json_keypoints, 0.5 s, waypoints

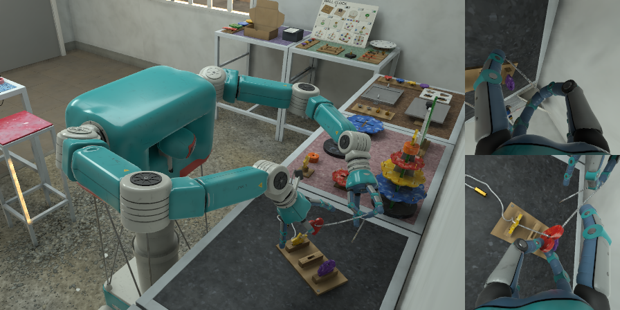R 562 -5 133, 37 43 -82, 79 -61 3, 0, tips 0 -6 122, 75 0 122, 0 8 123, -83 0 119. L 679 113 138, 50 -64 -58, 78 63 -2, 0, tips 0 4 112, 75 0 121, 0 -4 113, -75 0 122. Base. Camera 796 -757 817, -45 72 -53, 84 55 3
{"right": {"points": [517.7, -56.7, 231.9, 553.8, 1.4, 132.8, 569.7, -10.9, 133.5], "thumb": [0.0, -5.6, 122.4], "index": [75.1, 0.0, 121.7], "middle": [0.0, 8.0, 122.7], "ring": [-82.9, 0.0, 118.9]}, "left": {"points": [619.0, 190.2, 208.1, 686.8, 119.3, 138.3, 671.2, 106.8, 138.7], "thumb": [0.0, 3.8, 112.1], "index": [75.5, 0.0, 121.5], "middle": [0.0, -4.4, 112.9], "ring": [-75.1, 0.0, 121.8]}, "base": [0.0, 0.0, 0.000]}

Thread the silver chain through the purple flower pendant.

{"right": {"points": [500.2, -35.5, 196.6, 553.2, 0.1, 94.5, 569.4, -9.4, 101.5], "thumb": [0.0, 9.3, 112.5], "index": [75.2, 0.0, 121.6], "middle": [0.0, -14.4, 107.2], "ring": [-84.9, 0.0, 117.2]}, "left": {"points": [628.7, 190.4, 210.0, 704.0, 134.6, 134.3, 690.4, 119.9, 134.4], "thumb": [0.0, -3.6, 106.1], "index": [75.6, 0.0, 121.4], "middle": [0.0, 6.9, 104.7], "ring": [-75.2, 0.0, 121.8]}, "base": [-0.1, 0.0, 0.000]}
